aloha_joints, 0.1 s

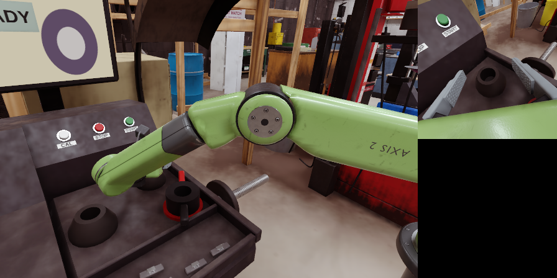R joints -44 74 51 128 -80 141, 578 268 919, 75 -52 -41, -56 -83 3, 100. Camera 36 456 1243, 74 -53 -42, -58 -82 2
[-0.771, 1.283, 0.894, 2.235, -1.404, 2.454, 0.96]

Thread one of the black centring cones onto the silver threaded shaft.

[-0.776, 1.317, 0.845, 2.222, -1.397, 2.467, 0.96]
